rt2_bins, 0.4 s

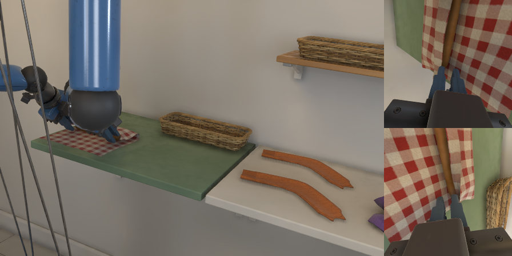R 396 -31 809, 67 1 -74, 74 1 67, 14. L 394 133 810, 67 1 -74, -74 -1 -67, 14. Base. Camera -545 -754 1234, 86 41 -31, 46 -88 10

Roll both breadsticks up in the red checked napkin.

0 109 128 133 127 185 128 201 108 128 133 127 186 128 201 128 128 128
